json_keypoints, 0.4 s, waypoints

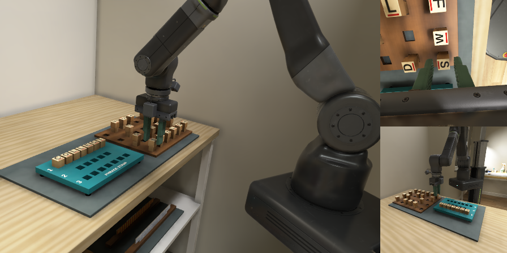R 473 223 55, 0 0 -100, -84 -55 0, 33. Base. Camera -258 613 403, 77 -54 -34, -53 -84 13
{"arm": {"points": [472.6, 222.8, 174.6, 494.9, 237.2, 54.6, 450.6, 208.4, 54.5]}, "base": [0.0, 0.0, 0.000]}

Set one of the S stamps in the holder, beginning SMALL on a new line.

{"arm": {"points": [473.4, 222.7, 167.6, 481.9, 228.1, 47.7, 465.1, 217.2, 47.6]}}
